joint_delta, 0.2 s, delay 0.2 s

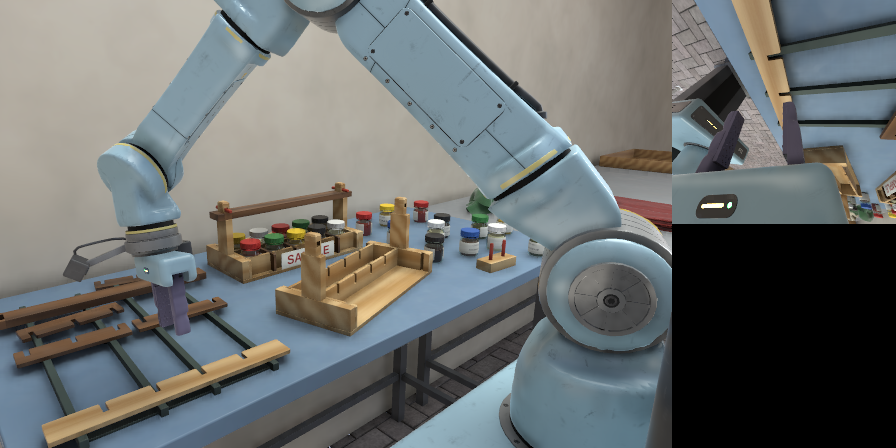R joints -23 40 9 98 -16 61 107, 488 264 99, -19 0 -98, 98 -5 -19, 48. Torso joints 520. Base. Camera -94 486 383, 72 -64 -26, -67 -75 0

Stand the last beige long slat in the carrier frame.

R497542494513520432514500 B500500500
